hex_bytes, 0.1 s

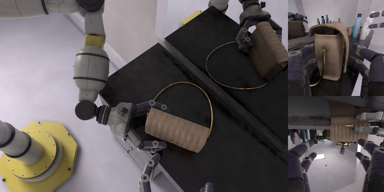R 126 845 122, 49 18 86, -87 0 49, 169, tips 29 -98 235, 29 97 235, -29 97 235, -29 -97 235. L 87 960 329, 97 13 -21, -21 0 -98, 114, tips 29 72 234, 29 -67 234, -29 -67 234, -29 66 234. Camera 1018, 0 89 46, 100 0 0

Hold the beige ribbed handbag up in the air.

8008008008008008002848008008008008008008008008008008008008008008008008008007AF8007EA8008008138008008138008007F0800
